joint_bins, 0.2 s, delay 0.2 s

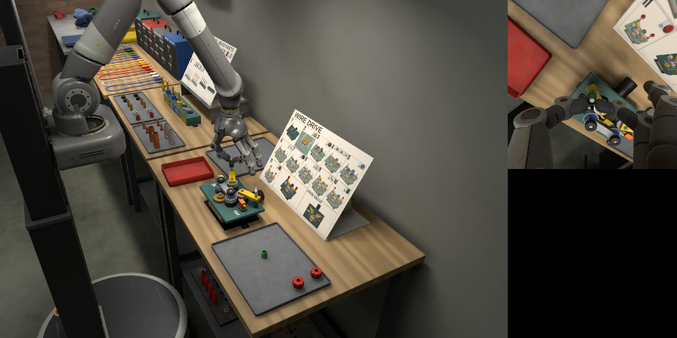R joints 1 31 -13 121 4 34 21, 506 -102 143, 0 -1 -100, 60 -80 1, 10, tips 0 -19 158, 30 94 176, 0 14 160, -30 95 176. Torso joints 867. Base. Camera -6 -1231 863, 40 75 -52, 89 -47 1

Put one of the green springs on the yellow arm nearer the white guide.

128 129 128 127 128 128 128 0 128 128 128 128 128 128 128 128 128 128 128 128 128 128 128 128
